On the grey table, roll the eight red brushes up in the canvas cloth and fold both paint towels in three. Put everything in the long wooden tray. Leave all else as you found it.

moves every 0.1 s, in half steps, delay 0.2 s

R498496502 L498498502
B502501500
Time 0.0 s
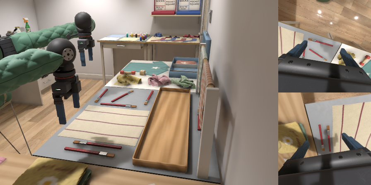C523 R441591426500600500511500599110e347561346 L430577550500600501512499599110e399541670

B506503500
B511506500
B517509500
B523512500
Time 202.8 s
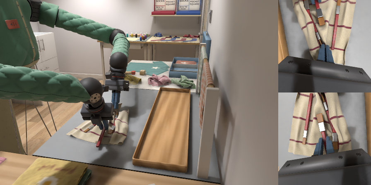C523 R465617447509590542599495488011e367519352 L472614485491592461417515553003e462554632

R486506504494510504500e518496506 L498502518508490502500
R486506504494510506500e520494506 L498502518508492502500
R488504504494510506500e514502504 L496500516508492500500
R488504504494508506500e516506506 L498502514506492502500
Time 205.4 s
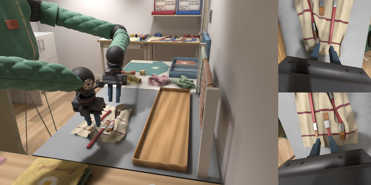C523 R453613447506597524596501473033e365515351 L469610496495598478411506546035e464547634

R432498516474504508500e526496508 L464498522524500494500
R440500514476504506500 L468500518522500496500
R454498512480502504500 L474500514518500496500
R468498510486502504500 L480500510512500498500
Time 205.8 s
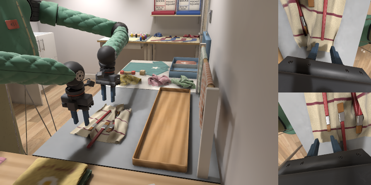C523 R440613450502600506595500470038e368514352 L462611500499600494411502546039e467542629

R484498506
R492498504498500502503 L496496504502500500500
hold
hold
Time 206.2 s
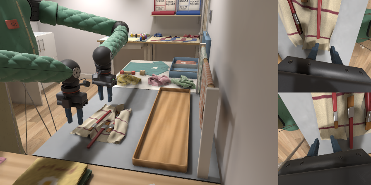C523 R436614451500600500595500470039e370515353 L460611501500600500411500546039e467541626

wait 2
R500502502500500500492 L502504506500496500494
R504508504500500500478 L504514510500492500481
R508514504 L506524516500488500500
R510518504500500500472 L508530518500486500488
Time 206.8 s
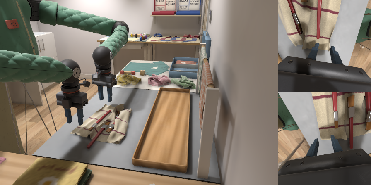C523 R436614451500600500595500470041e370515353 L460612501500600500411500545036e467542627

R508520504 L508530516500488500500
R506520504 L504526512500490500500
R502516502 L502520508
R498514502 L500518504
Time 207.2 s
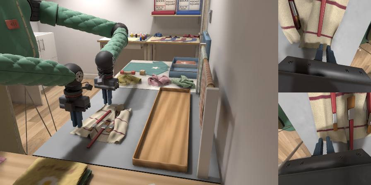C523 R438618452500600500595500470012e373517354 L462618504500600500407500537012e466546629

R498512502 L498514502
R498512502 L498512502
R498510502 L498508502
R498506502 L498506502
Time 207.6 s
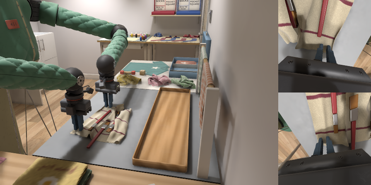C523 R438622452500600500595500470012e374518355 L462622505500600500406500535012e465548629

hold
hold
L496500502
R498500502 L494500504
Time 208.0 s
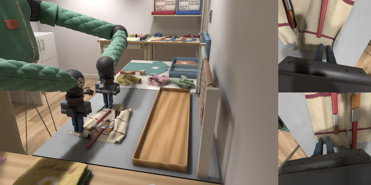C523 R438623452500600500595500470012e374519355 L462623505500600500406500535012e465548629

R496500502 L488500504
L484500506
R494500502 L480500508
R492500502 L476500510e500502502
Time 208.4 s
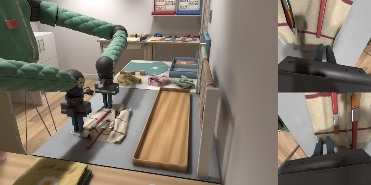C523 R438623452500600500595500470012e374519355 L460623505500600500406500535012e465548630

R492500502e508498502 L472500510e500500502
R492500502 L470500510
R492500504 L470500510
R490500504 L468500512
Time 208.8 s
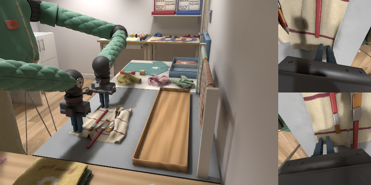C523 R437623452500600500595500470012e374518355 L456623507500600500406500535012e465548631

R490500502 L468500512
R490500502 L468500512
R492500502 L470500510
R492500504 L470500510
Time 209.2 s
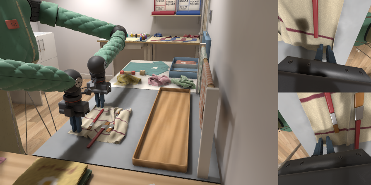C523 R436623452500600500595500470012e373518354 L449623509500600500406500535012e464549632

R492500504 L472500510
R492500504 L474500510
R492500502 L476500508
L480500506
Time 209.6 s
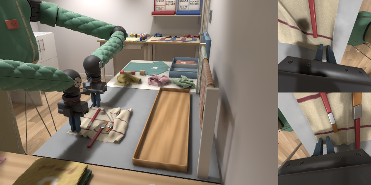C523 R435623452500600500595500470012e373518354 L445623510500600500406500535012e463550633

R494500502 L486500506
L490500504
hold
hold
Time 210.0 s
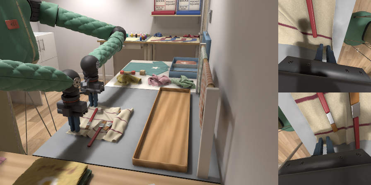C523 R434623452500600500595500470012e372518354 L442623511500600500406500535012e463551634

hold
hold
R498492502 L498492502
R500482502 L500484502
R504472500 L504474502
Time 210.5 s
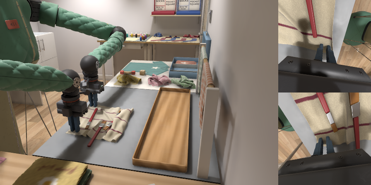C523 R434623452500600500595500470012e372518354 L442623511500600500406500535012e463550633

R508466500 L508466500
R516464494498498498500 L518464496500498500500
R524468488498496500505 L530466490500494500505
R536468478500496500500e504484500 L546468482498492500500
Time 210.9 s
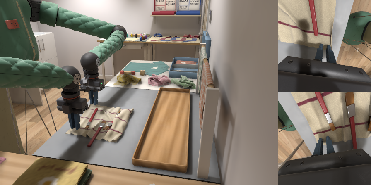C523 R436617451500600500595500470012e371516354 L444617510500600500406500535012e464547634

R546468470500496500507e506478500 L556470476498492500508
R550474468500494500500 L562476474500490500500
R552480470500494500500 L564480476500490498500
R552492476500496500500 L562492480500492498500
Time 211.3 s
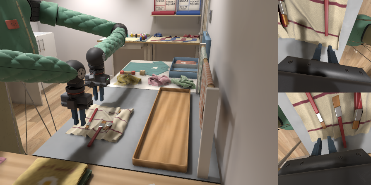C523 R444612447500600500596500473020e371512353 L454612506500600500405500530020e466544631

R554496480500496498504 L562496482500494500504
R556504482 L562504482500496500500
R558506480498498500500 L566506480498496498500
R554506482498498500500e542502518 L562508482498496498500
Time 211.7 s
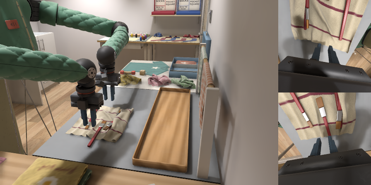C523 R455611441500600501597500476024e374512355 L467611502499600500403499525024e467543627

R548506486500496500500e538498516 L556506486
R536504490 L540504490500498500500
R524502492 L526502494
R510498498 L510500498
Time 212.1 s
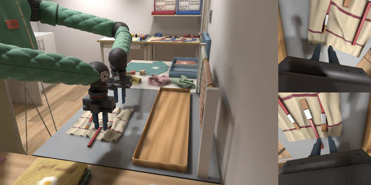C523 R466613437500600500598500478024e380512357 L480613498500600500403500523024e468542623

hold
L500496502
hold
R498498502500500500503 L500498502500500500503
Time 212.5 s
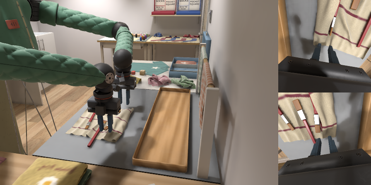C523 R469613437500600500598500478024e381512357 L482613497500600500402500522024e468542622

R498500502500500504500 L500500498500500502500
R500502504502500508500 L502502496502500508500
R500506504502500512500 L506506494504500512500
R500508506502500514500 L508510494504498516500
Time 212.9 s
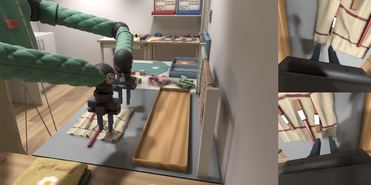C523 R469614437497600501598503478027e382512358 L483614496497600501403497522027e468543621

R500510506502500514500 L506510492502500514500
R500510506502500512500 L504510494502500510500
R498512504502500506500 L502512498502500506500
R498514502 L498514502
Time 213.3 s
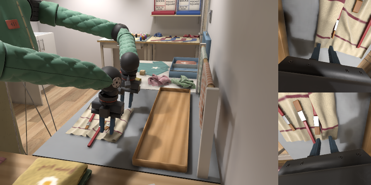C523 R469617437487599503597513478027e386513360 L484617495488599503403487522027e468545617

R498514502 L498516504
R498514502 L498516502
R498512502 L500514502
R498510502 L498508500
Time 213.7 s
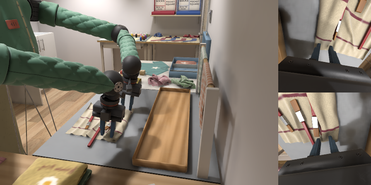C523 R469621438487599503597514478027e387515361 L485621495486599503403486521027e467547616

hold
hold
L498498502
hold
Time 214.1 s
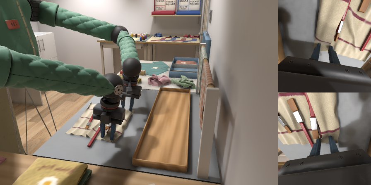C523 R469622438487599503597514478027e388516361 L485622495486599503403486521027e467548616

L498498502498500498500
R500498502498500492500 L498498502496500490500
R498500502496500482500 L498500502496500482500
R496500502494500478500 L498502502496500478500
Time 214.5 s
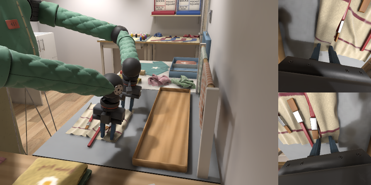C523 R469622438489599503597512478027e387516361 L485622495489599502403489522027e467547617

R496500502494500478500 L498502502496500480500
R498500502498500486500 L498500504496500486500
R500498502500500494500
Re510498504
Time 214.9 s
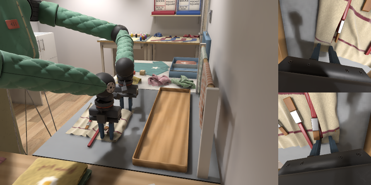C523 R469623438502600500598498478027e383516359 L484622495502600500402502522027e467547619

R498498502500500500497 L500498502500500500497
hold
hold
R498496502
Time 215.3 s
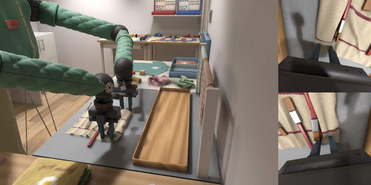C523 R469623438503600500598497478024e383516359 L485623495503600499402503522027e467547619

R498496502498500500497 L498498500500500500497
R500496502
R502498502500500500497 L500498502500500500496
R502498500 L502498502
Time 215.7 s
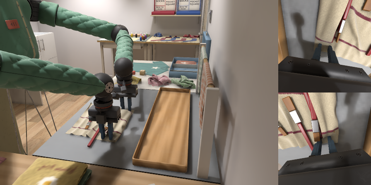C523 R469623438503600499598497478021e383516359 L485623494503600499402503522022e467547619

R502496500500500500496 L502498502500500500496
L502498500
R502496502500500500496 L502498500500500500497
R502498502 L502498502
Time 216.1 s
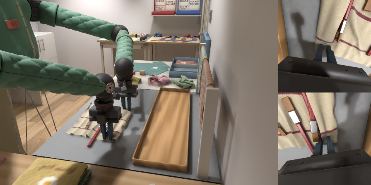C523 R470623437503600500598497478014e384516359 L485623494503600499402503522014e467547619

R502498502500500500497 L502498502500500500497
L502498502
R502498500498500500497 L502498500500500500497
R502498500 L502498500
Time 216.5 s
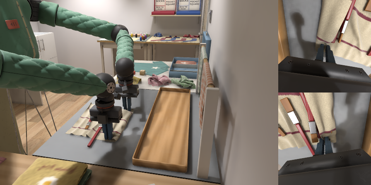C523 R470623437503600500598497478005e384516359 L486623494502600500402502522009e467546618

R500500500500500500500 L502500502
R502500500 L502498502
L504498502
R502500502
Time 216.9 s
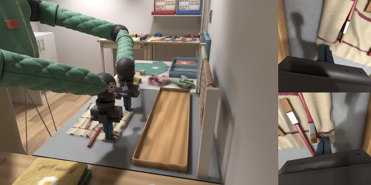C523 R471622437503600500598497478002e384516359 L487622494502600500402502522003e467546618

R502498500 L502498502
hold
hold
hold
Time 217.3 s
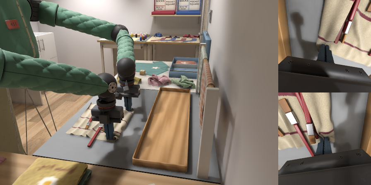C523 R472622437503600500598497478002e385516359 L487622494502600500402502522003e467546618

R498498502
hold
hold
hold
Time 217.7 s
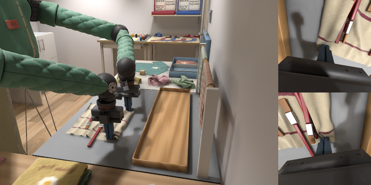C523 R472622437503600500598497478002e385516359 L487622494502600500402502522003e467546618

hold
R498496502 L500496502
R500492500500500502500 L500492502
R502484500 L500484502500500502500
R502480500500500504500 L502480502500500504500
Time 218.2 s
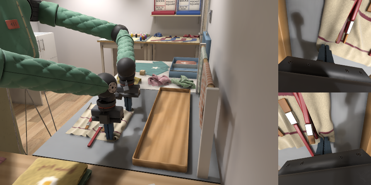C523 R472622437503600500598497478002e385515359 L487622494502600500402502522003e467546618

R500478500502500504500 L502478504500500506500
R502478500502500506500 L502478504502500506500
R506476498502500506500 L504476502502500506500
R510474498502500508500 L506476500502500508500
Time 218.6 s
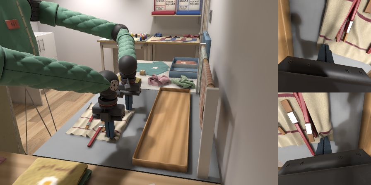C523 R473619436500600501598500478002e385514359 L488619494499600500402499522003e468544618

R512474496502500510500 L508478502502500508500
R512476496500500510500 L508480502502500510500
R510480498500500508500 L506482502502500508500
R506484498500500506500e524492512 L504486502500500506500
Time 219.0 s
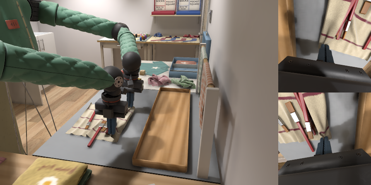C523 R475615435493600502597507478002e387513360 L490615494494600502403494522003e469543617

R502490500e520494510
Re512502506
hold
hold
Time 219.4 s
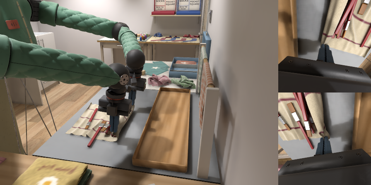C523 R476612435490599502597510478002e388511361 L491613494490599502403490522003e469543616

hold
hold
R504494502502500502500 L504496502502500502500
R510492500502500504500 L508494500502500504500
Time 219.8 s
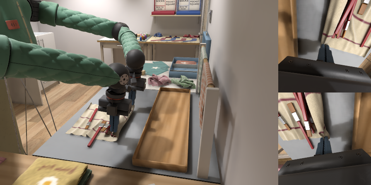C523 R476612435490599502597510478002e388511361 L491613494490599502403490522003e469543616

R516492496502500508500 L516492500502500508500
R520492492502500510500 L520492500502500510500
R524492492502500512500 L524492500502500510500
R526492492502500512500 L524492498502500512500
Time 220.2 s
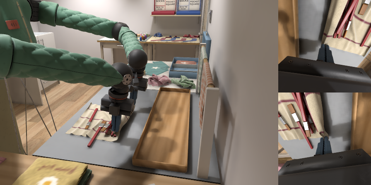C523 R479612434486599504597514478002e391512362 L493612494486599503403485522003e469542614

R524496494502500512500 L524498500502500512500
R524502494502500510500 L524502498502500510500
R524508496500500510500 L522508500502500510500
R524510494500500510500 L524512500502500508500
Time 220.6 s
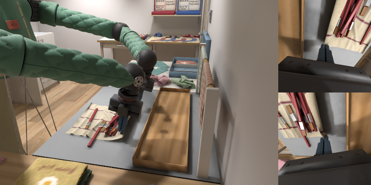C523 R484611432478597506595523479002e397512366 L499612493477597505405477521002e469543609

R520514496502500508500 L520514500502500508500
R518514498502500506500 L516514498502500508500
R512514498500500506500 L512512500502500506500
R508514498500500506500 L508510500502500504500
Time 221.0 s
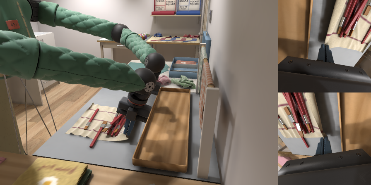C523 R489615431471596507593529479002e402515370 L503615493471595506407470521002e469544605

R506516500 L506510500
R504516498500500502500e528516522 L506510500500500502500
R502512500500500502500e526512520 L504508502500500502500
R502506500500500502500 L502504502
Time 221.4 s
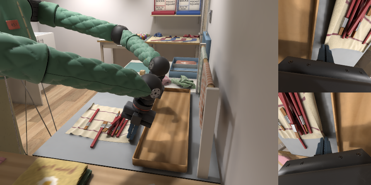C523 R492619430468594507592533479002e405517372 L506618492468594507408467520002e469546602

R500502502
L500496502500500500500
hold
R498496500
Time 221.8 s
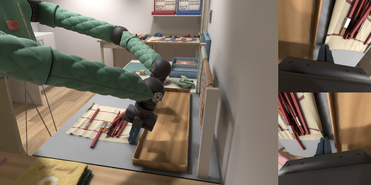C523 R492620430467594508592534479002e406517373 L506619492467594507408466521002e469546601

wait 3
R498496502500500500510
R498496502500500500505
R498496502500500500509
hold
hold
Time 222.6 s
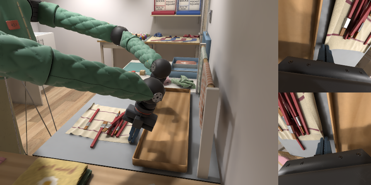C523 R492620430467594508592534479002e406517373 L506619492467594507408466520002e469546601

hold
hold
hold
R498496502500500500505
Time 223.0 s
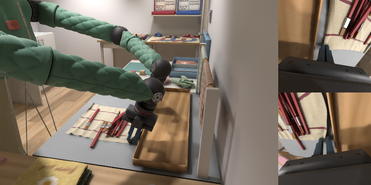C523 R492620430467594508592534479011e406517373 L506619492467594507408466520002e469546601

hold
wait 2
R498492502
R500486502
R502476500498500498500
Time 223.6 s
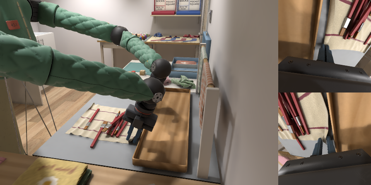C523 R492620430467594508592534479016e406517373 L506619492467594507408466520002e469546601

R504468500498500496500
R504464500498500496503
R504464502500500496500
R496468508500500494509
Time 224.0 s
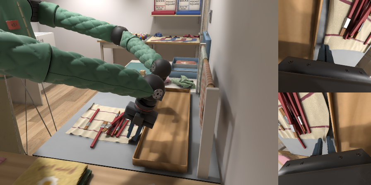C523 R493616430468595507592532479016e405515372 L506619492467594507408466520002e469546601

R484476518498500490500
R468480532496500488514
R454482548496498484500
R450484556496498482511e488494492
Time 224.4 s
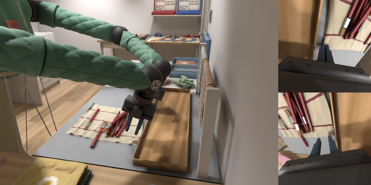C523 R492611432474596506594527479035e401512369 L506620492467594507408466520002e469546601

R452488560496500482500e494492496
R464494560498500484508
R474502560498500486500
R484506558498498488507 L500496502
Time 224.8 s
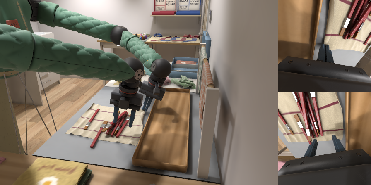C523 R482608443486599503597514479058e398510366 L506619492467594507408466520002e469546601

R488510562496498488500
R490514562498500490505
R492514562498500490500
R494510548498500492500
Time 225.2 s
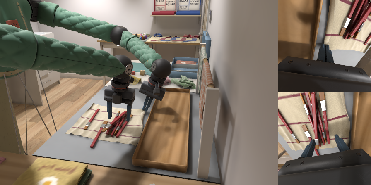C523 R479611455495600501598505480070e401512369 L506619492467594507408466520002e469546601

R494506536498498494500
R496504520500500496500
hold
R498498504500500498503
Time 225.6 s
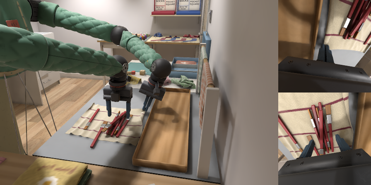C523 R478613464500600500598500480070e405513371 L506619492467594507408466521002e469546601

hold
R498496502500500500500
hold
hold
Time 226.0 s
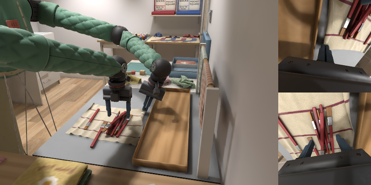C523 R478613465501600500598499480073e405513371 L506619492467594507408466520002e469546601

hold
R498502502
R498510502e514502510
R498518502e516508512 Le500500480
R500522502
